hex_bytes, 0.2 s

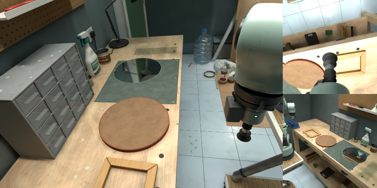R 159 310 234, 0 100 0, -19 0 -98, 40. Camera 582, -8 61 79, 99 13 0

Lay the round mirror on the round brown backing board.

736695847800800800000
